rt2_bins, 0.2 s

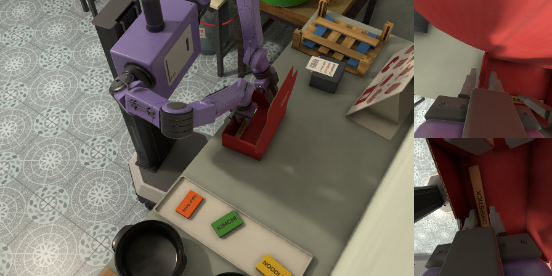R 404 -23 47, 1 14 -99, 100 -3 1, 30. L 471 104 78, 41 0 -91, -2 -100 0, 32. Base. Camera 778 -924 1387, -29 48 -83, 89 45 -6

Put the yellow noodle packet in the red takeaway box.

0 131 123 159 128 128 124 172 128 128 128 128 128 128 169 128 128 128
